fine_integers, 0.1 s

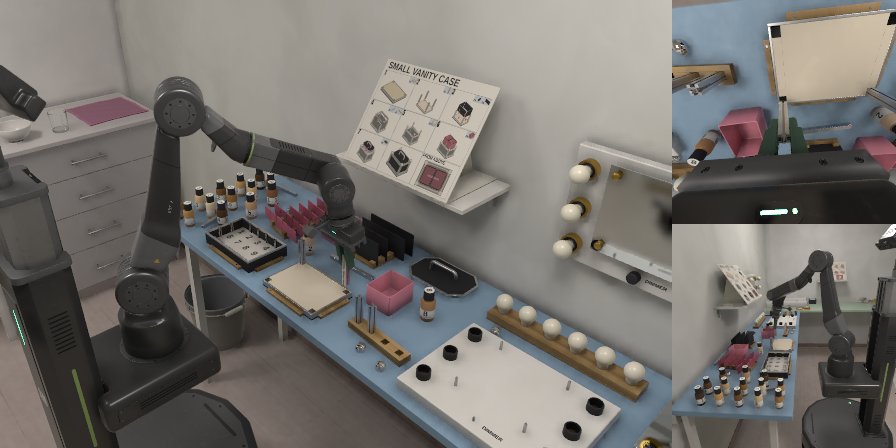R 458 -274 108, 17 0 -99, 3 100 1, 14. Base. Camera -386 -1127 908, 60 63 -50, 73 -69 0
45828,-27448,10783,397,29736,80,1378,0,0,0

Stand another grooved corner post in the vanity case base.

45805,-27408,10055,392,29727,70,0,0,3,0
